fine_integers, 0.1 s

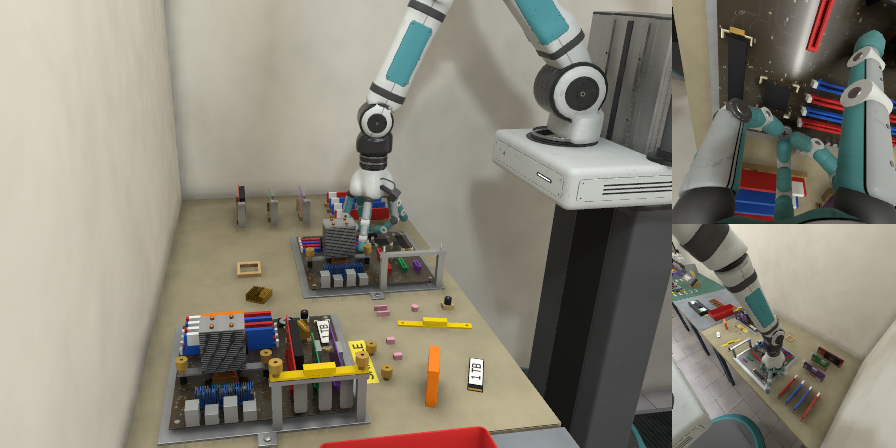R 459 -53 823, 0 0 -100, 76 -66 0, 14, tips 0 -15 132, 105 -34 136, 9 12 133, -9 12 133, -104 -34 137. Base. Camera 760 1122 1332, -17 -91 -38, -98 18 1
45860,-5266,82321,28571,13043,72,1422,0,-1507,13242,10485,-3398,13627,906,1239,13313,-872,1208,13301,-10359,-3401,13670,0,0,0

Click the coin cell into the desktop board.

45825,-5327,82100,28569,13047,66,1061,0,-1319,13065,10722,-3525,13426,796,1046,13189,-839,1115,13252,-10363,-3412,13663,14,25,0
